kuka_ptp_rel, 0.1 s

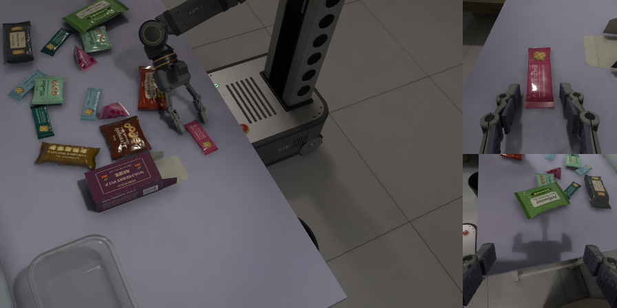R joints 6 42 77 94 -78 84, 497 -313 159, 27 74 -61, 96 -24 13, 106. L joints 26 -4 41 -56 -84 -66, 493 356 19, -10 79 -61, 99 12 0, 52. Torso joints 791. Camera 854 1053 1049, -33 -46 -83, -88 46 10

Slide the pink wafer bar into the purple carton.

L: PTP_REL {A1 -0.22, A2 0.05, A3 0.56, A4 0.15, A5 -0.19, A6 -0.37}
